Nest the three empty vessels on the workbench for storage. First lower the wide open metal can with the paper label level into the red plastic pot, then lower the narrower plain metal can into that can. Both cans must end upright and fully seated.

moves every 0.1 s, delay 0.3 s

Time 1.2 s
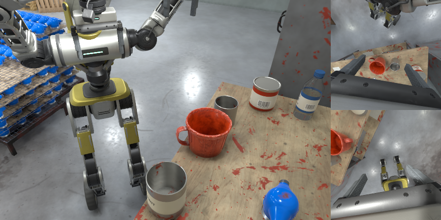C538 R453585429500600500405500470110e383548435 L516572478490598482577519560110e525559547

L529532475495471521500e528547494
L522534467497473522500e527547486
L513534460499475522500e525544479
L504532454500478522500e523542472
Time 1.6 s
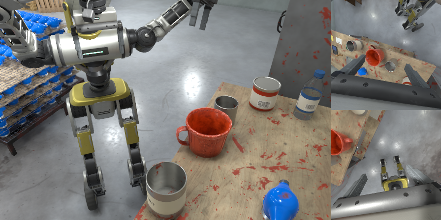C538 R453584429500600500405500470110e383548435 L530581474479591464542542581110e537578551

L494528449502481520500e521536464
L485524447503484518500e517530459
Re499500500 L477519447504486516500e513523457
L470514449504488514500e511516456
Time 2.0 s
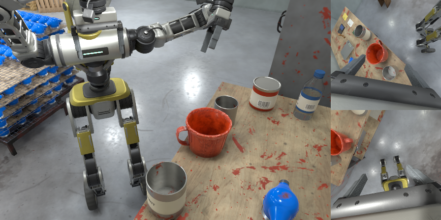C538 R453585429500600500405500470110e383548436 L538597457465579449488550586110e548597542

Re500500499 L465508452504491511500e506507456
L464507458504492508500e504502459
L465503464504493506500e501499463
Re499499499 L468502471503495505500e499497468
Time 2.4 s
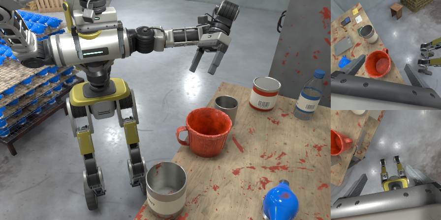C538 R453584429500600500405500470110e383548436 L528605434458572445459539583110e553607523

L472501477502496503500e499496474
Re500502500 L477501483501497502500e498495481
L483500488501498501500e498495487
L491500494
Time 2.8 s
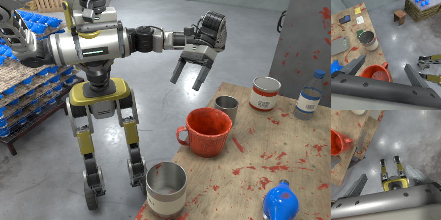C538 R453584429500600500404500470110e383548435 L513607418456571446448529580110e554607506

L496499498500499501500
hold
L501500500500500500500
hold
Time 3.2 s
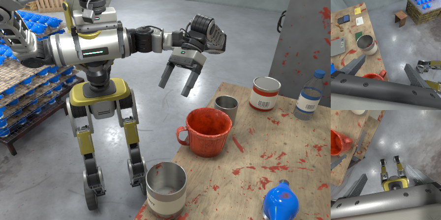C538 R453585429500600500405500470110e383548435 L505607413456572446445526579110e553605500

L500501499500500500473
L499502491502495501500
L498503481504490501461
L498505469506484501500
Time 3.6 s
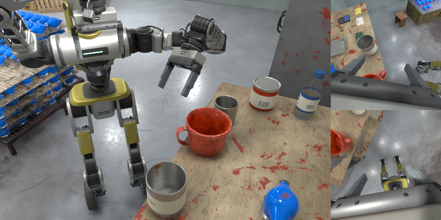C538 R453585429500600500405500470110e383548435 L505607413456572445444526579110e553605499

L497506461507479502474
L497508455508476503500
L497510453509474503500
L497513452510473502500
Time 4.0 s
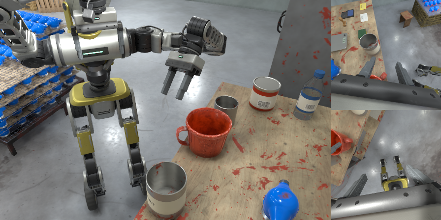C538 R453585429500600500405500470110e383548435 L504608405463574444434521572057e551605492

L496515453510473502500
L496517454509473502500
L497519455509473503500
L497521460509475503500
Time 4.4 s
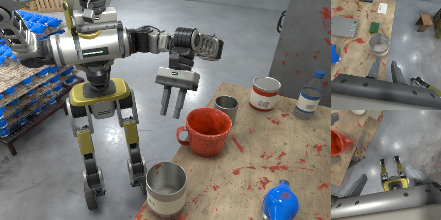C538 R453585429500600500405500470110e383548435 L503613385481581444411510545030e543601474

L497521466508478502500
L498518474506483501500
L499514482504487501500
L500510488502491501500
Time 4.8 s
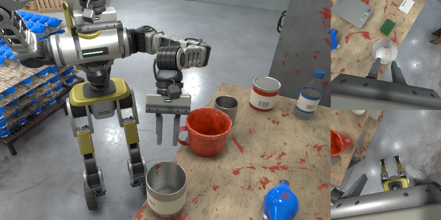C538 R453585429500600500405500470110e383548435 L501621367497588452400502510030e527598456

L500506493501495500500
L500503497501498500500
hold
hold
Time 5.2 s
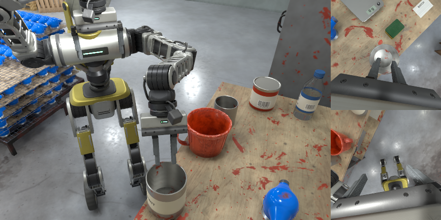C538 R453585429500600500405500470110e383548435 L500627358505591459401500489030e515597448

L501510497
L502521494
L502528495
L501528497
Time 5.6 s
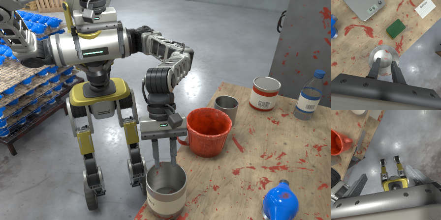C538 R453585429500600500405500470110e383548435 L500628358505592460401500487030e513597447

L500522499
L500516500
L501510500
L501505500500499500540
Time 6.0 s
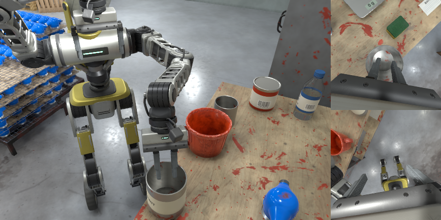C538 R453585429500600500405500470110e383548435 L501638356505592460401500487030e513602447

L500501500500499500540
L499499500500500500540
L499499500500501500537
hold
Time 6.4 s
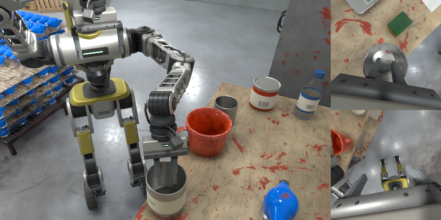C538 R453585429500600500405500470110e383548435 L501643356505592460401500487030e514604447

hold
hold
hold
hold
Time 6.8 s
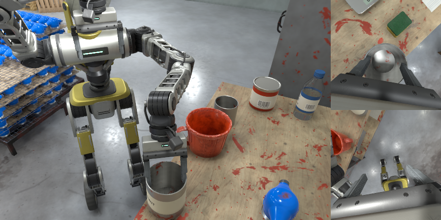C538 R453585429500600500405500470110e383548435 L501643356505592460401500487083e514604447

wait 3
L500498500
L500494500
L500487500
L500477501
L500467501
L500456501
L500450504
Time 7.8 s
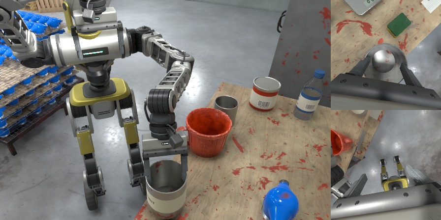C538 R453585429500600500405500470110e383548435 L501640355505591460401500487084e514603447

L505449511
L511453519500502500500
L519466530
L525480539500503500500
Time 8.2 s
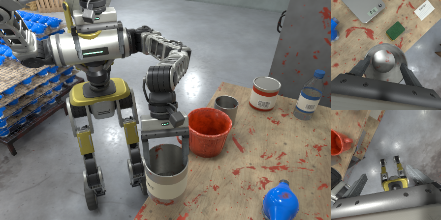C538 R453585429500600500405500470110e383548435 L501623356505592460401500487084e510594446

L529492545500503500500
L530499546500503500500
L530502546500503500500
L529503547500503500500
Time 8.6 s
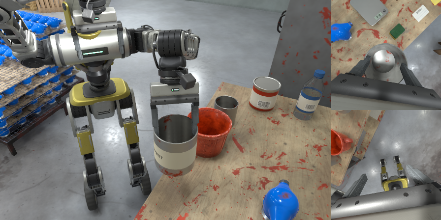C538 R453585429500600500405500470110e383548435 L508608368504591460400500490084e521588454

L529503547501503501500
L529503546501503501500
L527502542
L524502537500502500500
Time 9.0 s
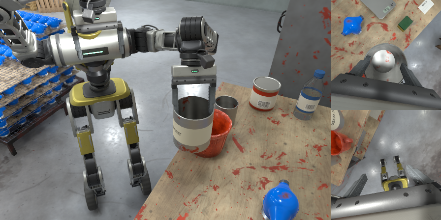C538 R453585429500600500405500470110e383548435 L521608388503591459400501495084e539593470

L518502529501502500500
L514501522501502500500
L509500514
L505500508
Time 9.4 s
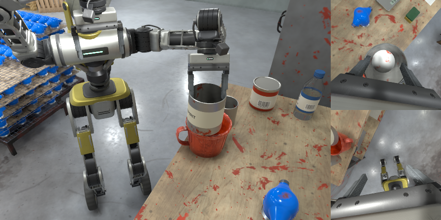C538 R453585429500600500405500470110e383548435 L533608405501591459400500498084e549597487

L502500503
hold
L500500500
hold
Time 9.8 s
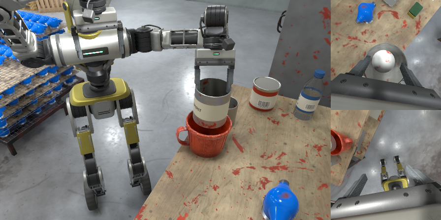C538 R453585429500600500405500470110e383548435 L537609412500591459400500500084e551598494

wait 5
L499506500
L498513501
L499522501
L500528500
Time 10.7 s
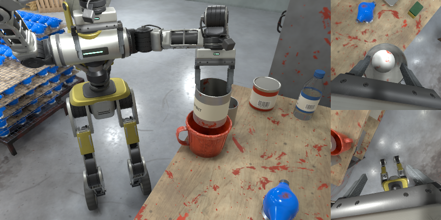C538 R453585429500600500405500470110e383548435 L537609412500591460400500500084e551598494

L501536500
L500541500
L500540501
L500534501e501508511
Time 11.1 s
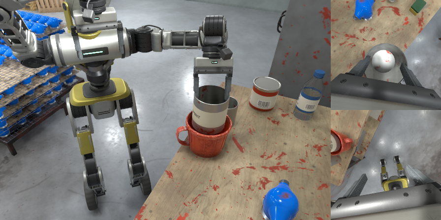C538 R453585429500600500405500470110e383548435 L537617413500591459400500500084e552601497

L500527501e501504508
L500521500
L500515500
L500510500
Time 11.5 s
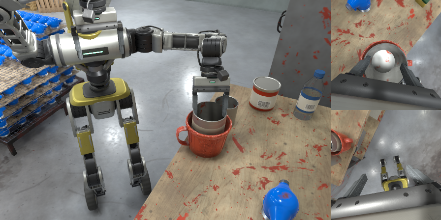C538 R453585429500600500405500470110e383548435 L537632413500591459400500500084e553606502

L500506500
L500504500
hold
hold
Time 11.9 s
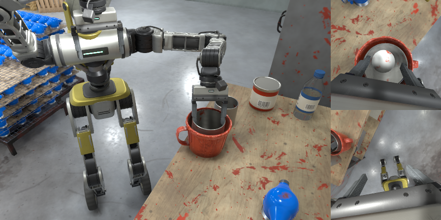C538 R453585429500600500405500470110e383548435 L537641413500591459400500500084e553608503

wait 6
L500501500500500500490
L500501500500500500490
L500501500500500500490
L500501500500500500486
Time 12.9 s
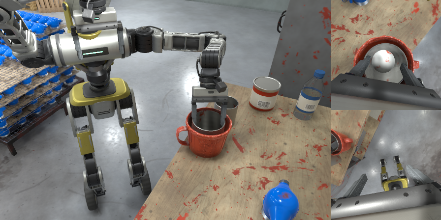C538 R453585429500600500405500470110e383548435 L537642413500591460400500500084e553608503

hold
hold
L500495500500500500489
L500487500
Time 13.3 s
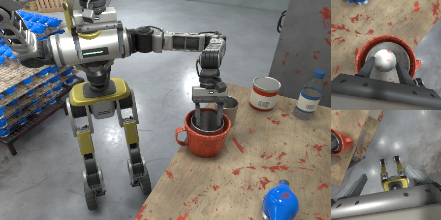C538 R453585429500600500405500470110e383548435 L537642413500592460400500500060e553608503

L502478503499498500488
L505471509499493500500
L512472520500488500489
L520482533500484500500
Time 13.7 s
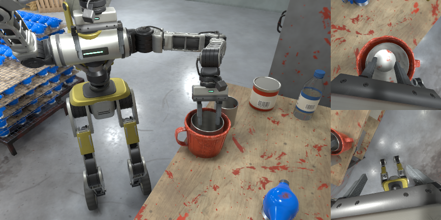C538 R453585429500600500405500470110e383548435 L537640413500592460400500500049e553608503

L526493543500483500500
L528499547500482500500
L527502545501483500500
L524504540501484500500
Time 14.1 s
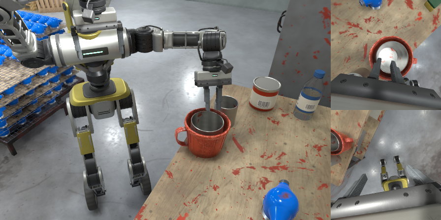C538 R453585429500600500405500470110e383548435 L542630421507591460401500484026e554605509

L520505534500486500500
L516504527500489500500
L511503519500493500500
L506502511501496500500
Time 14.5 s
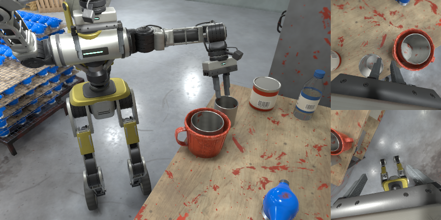C538 R453585429500600500405500470110e383548435 L554630440517591463408500460026e553605527

L504501506501498500500
L502500502500499500500
hold
hold
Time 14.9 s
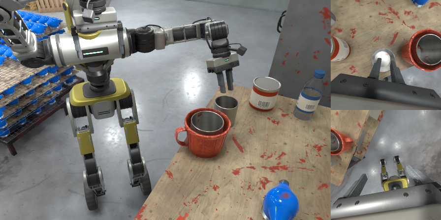C538 R453585429500600500405500470110e383548435 L559631448521591465414500449026e550605536

L502507498
L504515496
L504523495
L504527496
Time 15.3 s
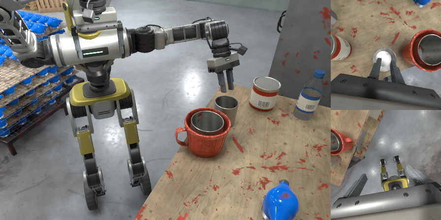C538 R453585429500600500405500470110e383548435 L559631449521591465414500448026e550605536

L503525497
L501521499
L500515500
L499511500
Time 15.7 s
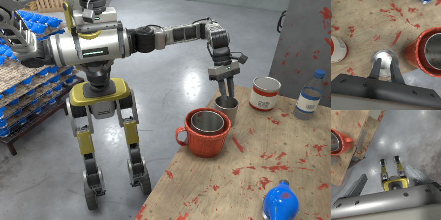C538 R453585429500600500405500470110e383548435 L561640447521591465414500449026e550605537

L500506500
L500503500500500500540
L500501500500500500540
L500499500500500500540
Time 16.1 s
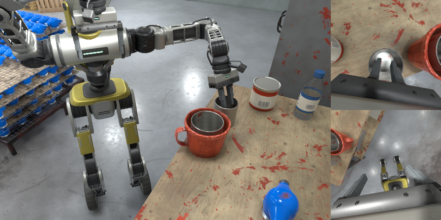C538 R453585429500600500405500470110e383548435 L561647447521591465414500449026e550605538

L500499500500500500521
hold
hold
hold
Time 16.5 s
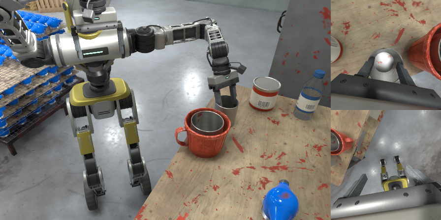C538 R453585429500600500405500470110e383548435 L561648447521591465414500448061e550605538

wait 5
L500494500
L500487500
L500477500
L500468500
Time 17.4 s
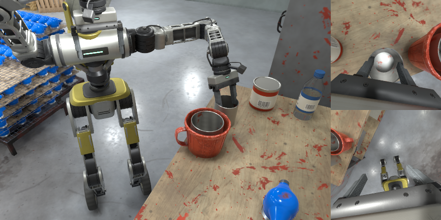C538 R453585429500600500405500470110e383548435 L561648447521591465414500448063e550605538

L499458499500502500500
L498451498500505500500
L494449492500509500500
L489453484500513500500
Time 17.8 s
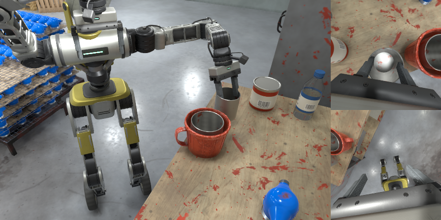C538 R453585429500600500405500470110e383548435 L561636447521591465414500449063e550605537

L481465472500515500500e506493459
L474478462500516500500e504490457
L470491457500516500500
L470499456500515500500
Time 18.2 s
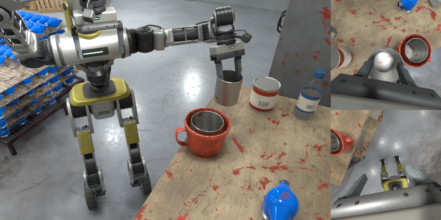C538 R453585429500600500405500470110e383548435 L558616442515591462407500462063e553604526

L472502459500514500500
L475502464500513500500
L480502471499510500500
L485502479499507500500
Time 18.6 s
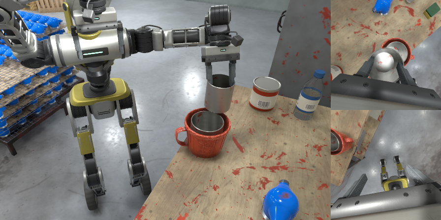C538 R453585429500600500405500470110e384548435 L546612426507591460402500482063e554601508

L491501487500505500500
L495500492
hold
hold
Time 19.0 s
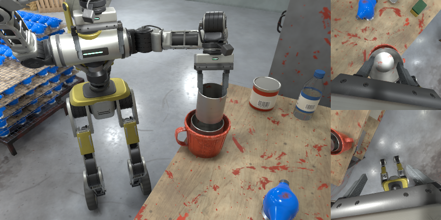C538 R453585429500600500405500470110e384548435 L537613413501591460400500498063e552600496

hold
hold
hold
hold
hold
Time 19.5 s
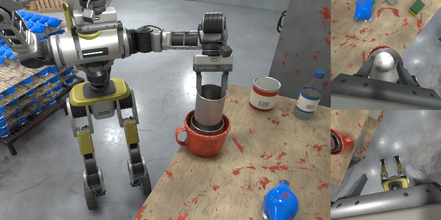C538 R453585429500600500405500470110e384548435 L536613412500591460400500500063e551600494

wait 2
L500506500
L500514499
L500522500
L500527500
L500535500
L500540499
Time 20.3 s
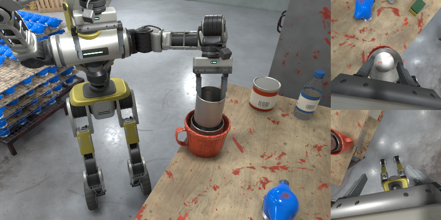C538 R453585429500600500405500470110e384548435 L536616412500591460400500499063e552601495

L500540499
L500534499
L500527500
L500521500
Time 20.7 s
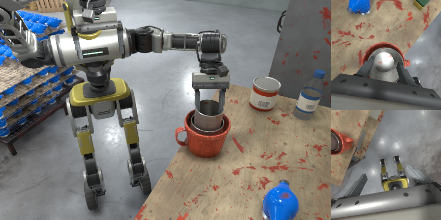C538 R453585429500600500405500470110e384548435 L536631411500592460400500500063e553606499

L500515500
L500510500
L500506501
L500504500
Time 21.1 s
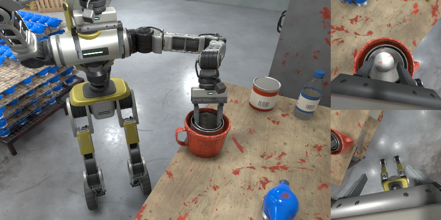C538 R453585429500600500405500470110e384548435 L536643411500591460400500499063e553610501

L500502500
hold
hold
hold
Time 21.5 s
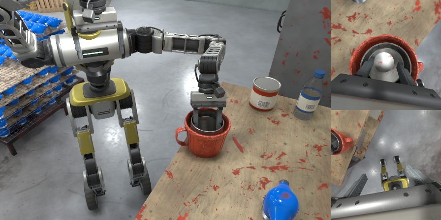C538 R453585429500600500405500470110e384548435 L536646411500591459400500499063e553611502

L500501500500501500477
hold
hold
hold
hold
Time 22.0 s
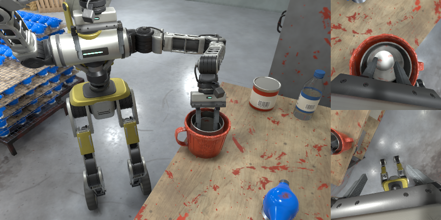C538 R453585429500600500405500470110e384548435 L536646411501591459400501500040e553611502

L500495500
L500486500
L500474500
L500465500
L500459505
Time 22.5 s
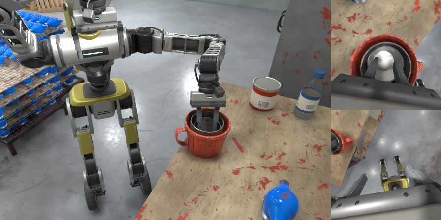C538 R453585429500600500405500470110e384548435 L536645411500591459400500500040e553611502

L499454512500500500540e500485501
L500457520500500500540e500484505
L500465525500500500540e501487512
L500475525501500500537e501493512
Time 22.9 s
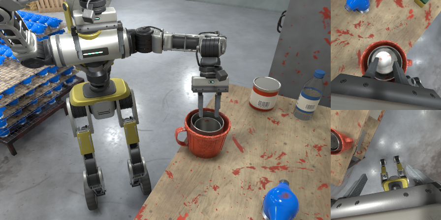C538 R453585429500600500405500470110e384548435 L536630413500591459400500500040e553607500

L499481521
L499488515
L500493509
L500497504
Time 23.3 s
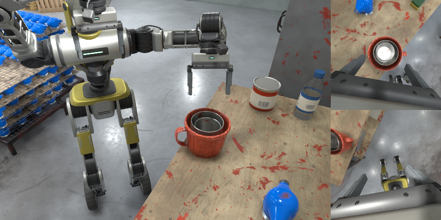C538 R453585429500600500405500470110e383548435 L536615423500591459400501500110e553602504

L500499501
hold
hold
hold
